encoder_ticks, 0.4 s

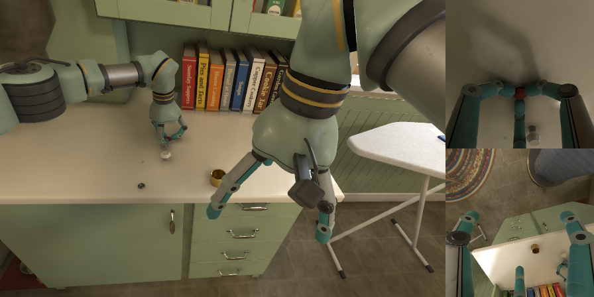R joints 115 24 -92 81 -113 126 105, 522 -118 229, 0 0 -100, 0 100 0, 142, tips 0 -82 147, 71 41 147, -71 41 147. L joints 89 21 -92 31 -119 102 -51, 687 296 -1, 5 -2 -100, 87 -49 5, 18, tips 0 18 133, 15 -9 132, -14 -8 132. Torso joints 314. Camera 303 -169 478, 65 42 -64, 62 -77 13
3356,2318,999,2974,763,3482,3240,142,0,-82,147,71,41,147,-71,41,147,3057,2286,997,2399,693,3205,1464,18,0,18,133,15,-9,132,-14,-8,132,314

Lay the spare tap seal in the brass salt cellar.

3356,2318,998,2973,763,3482,3239,142,0,-82,147,71,41,147,-71,41,147,3054,2285,998,2397,693,3202,1463,2,0,15,131,11,-6,130,-10,-6,129,314
